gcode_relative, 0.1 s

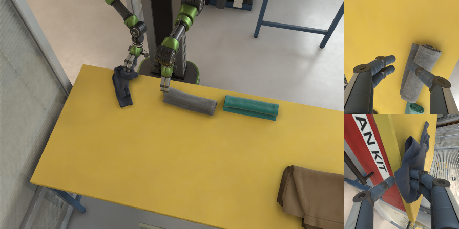R 310 -106 802, 85 -18 -50, 49 -11 87, 27, tips 0 -21 146, 12 22 148, -12 23 147. L 466 161 942, 37 0 -93, -93 0 -37, 26, tips 0 22 146, 12 -20 147, -12 -21 147. Base. Camera 1323 444 2328, -45 -14 -88, -24 97 -3

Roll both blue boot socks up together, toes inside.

T1 G91 G1 X0.3 Y-0.1 Z1.0 A0.0 B0.0 C0.0 S15.5
T1 M100 (thumb) 0.0 1.4 0.0
T2 G91 G1 X0.0 Y0.0 Z0.0 A0.0 B0.0 C0.0 S25.5
